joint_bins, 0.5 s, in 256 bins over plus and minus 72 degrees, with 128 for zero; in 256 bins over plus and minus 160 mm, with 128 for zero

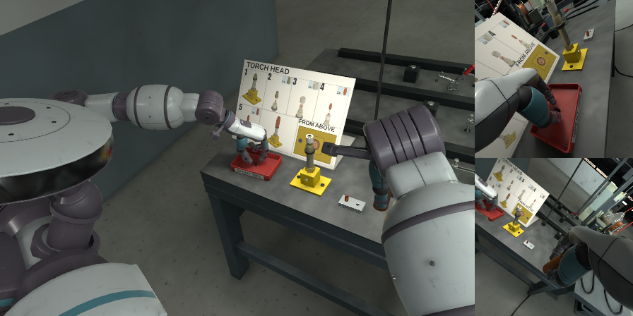R joints 118 65 -60 124 -100 79 -148, 664 -223 300, 0 0 -100, 90 44 0, 19, tips 22 38 153, 30 81 155, 6 75 155. L joints 101 70 -75 114 67 -50 19, 718 302 38, 0 0 -100, -88 48 0, 9, tips 21 -37 154, 23 -79 155, 9 -54 93. Torso joints 271. Camera 199 -498 849, 38 67 -64, 80 -59 -14

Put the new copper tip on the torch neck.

128 128 128 128 128 128 128 9 128 128 128 128 128 128 128 128 128 137 121 129 138 125 114 143 25 128 128 128 128 128 128 128 128 128 127
